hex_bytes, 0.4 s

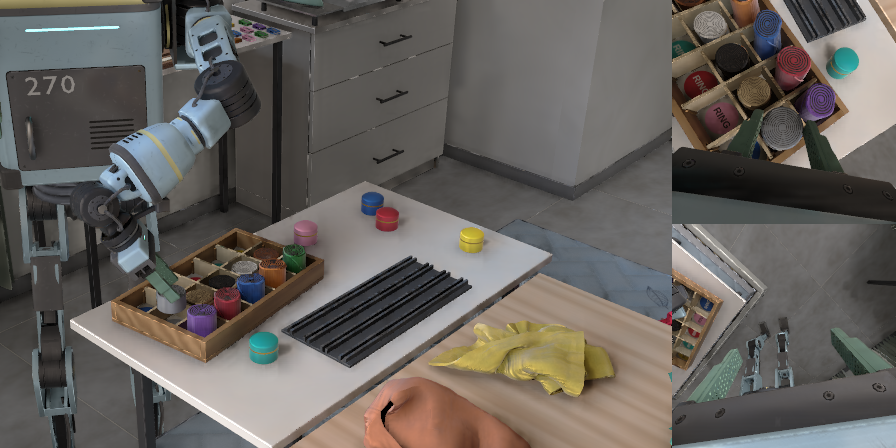R -603 654 1549, 0 100 0, -97 0 -25, 110. L -262 929 1530, 56 82 11, 19 0 -98, 51. Base. Camera 1025, 2 46 89, 100 -3 0

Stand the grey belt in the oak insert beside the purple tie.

8008008008008008000007397F9944800800800927800800800
